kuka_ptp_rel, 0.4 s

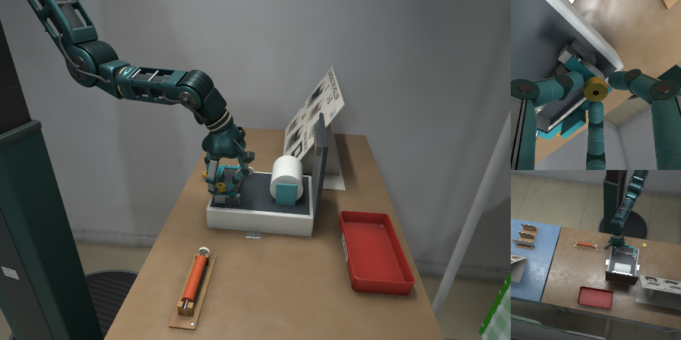R joints 95 23 69 19 -63 145, 67 -472 889, -4 9 -99, -44 89 10, 32, tips 0 -24 152, 21 12 152, -21 12 152. Torso joints 815. Base. Camera -606 -765 1353, 83 25 -50, 31 -95 2

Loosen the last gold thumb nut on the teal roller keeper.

PTP_REL {A1 0.00, A2 0.02, A3 -0.05, A4 0.01, A5 0.02, A6 -0.01}
GRIP(20.5)
SET_thumb({thumb_x 0.0, thumb_y 4.4, thumb_z 0.0})
SET_index({index_x -4.7, index_y -2.9, index_z -1.1})
SET_middle({middle_x 6.3, middle_y -3.8, middle_z 0.2})
